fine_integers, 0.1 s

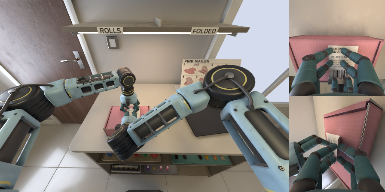R 431 65 106, 79 1 -61, -61 -1 -79, 0, tips 19 -6 131, 19 9 132, -19 7 131, -19 -10 131. L 500 80 95, 3 0 -100, 2 -100 0, 17, tips 18 17 131, 19 -17 131, -19 -17 131, -19 16 131. Base. Head 0 41. Camera 136 2 523, 75 0 -66, 0 -100 0
43066,6508,10589,-16902,16579,-8168,0,1913,-632,13131,1857,933,13156,-1857,713,13136,-1857,-969,13064,50049,7987,9471,-31402,-290,-401,1728,1839,1659,13062,1857,-1689,13072,-1857,-1723,13080,-1857,1629,13056,0,0,0,3,7202

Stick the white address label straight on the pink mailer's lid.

43335,6500,10954,-17753,17427,-7225,2269,1913,-2199,13135,1857,2344,13057,-1857,2268,13034,-1857,-2474,13113,50046,8002,8801,-31406,-285,-398,1829,1790,1733,13093,1857,-1713,13160,-1857,-1661,13134,-1857,1819,13200,-2,-6,-4,29,7213
